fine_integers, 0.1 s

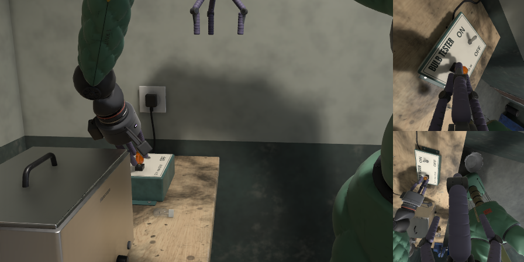R 571 0 1275, 0 0 -100, 0 -100 0, 102. L 644 181 1001, 32 -52 -79, 31 -73 61, 21. Camera -82 600 1269, 75 -62 -25, -64 -77 0
57101,-50,127450,31401,-3,-29,10194,64370,18130,100063,24486,5329,2842,2113

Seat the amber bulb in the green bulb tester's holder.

57090,-59,127461,31409,-1,-18,10197,64353,18220,99579,24236,5328,2772,1295
